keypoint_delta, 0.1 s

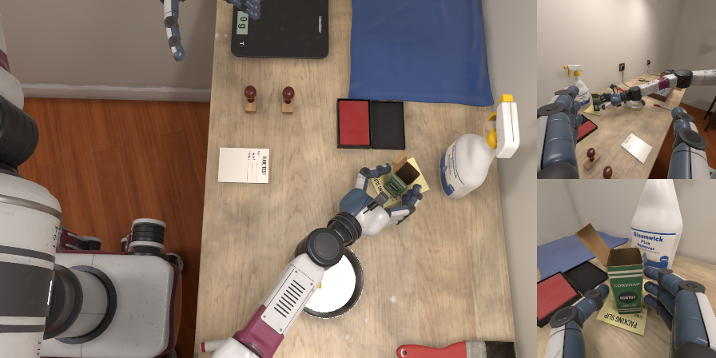R 256 953 266, 71 31 63, 66 0 -75, 50, tips 0 -34 146, 23 33 147, 0 33 147, -23 33 147. L -86 715 466, 59 7 -81, -81 2 -59, 126, tips 0 76 145, 23 -74 147, 0 -74 147, -23 -74 147. Camera 1885, 0 96 28, 100 0 0

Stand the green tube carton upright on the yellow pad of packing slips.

R490486489476499525521500476t500483500i500517500m500517500r500518500 L500500500
